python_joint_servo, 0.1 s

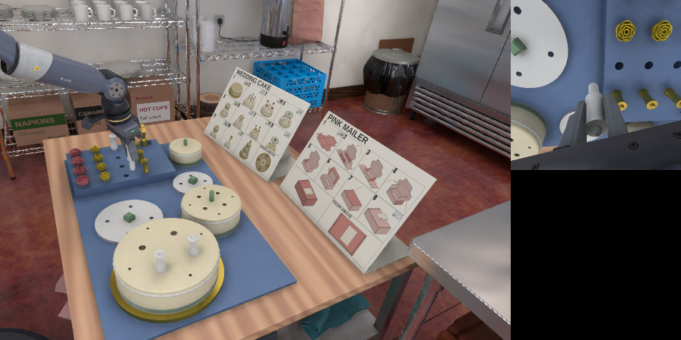R joints -17 38 77 1 53 -1, 587 172 915, 17 6 -98, -29 96 1, 23. Torso joints 450. Base. Camera 410 -829 1502, 44 72 -53, 88 -47 9
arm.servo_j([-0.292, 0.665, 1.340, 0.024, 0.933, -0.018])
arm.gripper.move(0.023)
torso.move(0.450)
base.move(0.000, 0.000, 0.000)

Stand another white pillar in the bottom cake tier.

arm.servo_j([-0.197, 0.639, 1.362, 0.012, 0.945, -0.002])
arm.gripper.move(0.000)
